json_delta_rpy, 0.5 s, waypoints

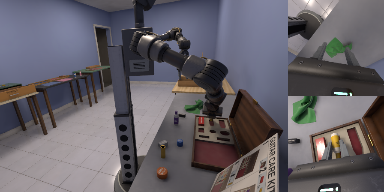R 508 -142 66, 24 61 -75, 93 -37 0, 23. L 400 280 252, 1 0 -100, 97 26 0, 59. Base. Camera 124 -1067 546, -7 95 -32, 100 5 -6

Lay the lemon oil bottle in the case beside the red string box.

{"right": {"position": {"x": 5.5, "y": 2.5, "z": -9.6}, "rotation": {"roll": 3.0, "pitch": -1.0, "yaw": 4.5}, "grip": 0.00}, "left": {"position": {"x": -0.3, "y": 0.1, "z": 0.1}}, "base": {"forward": 0.1, "left": 0.0, "turn_left": 0.0}}
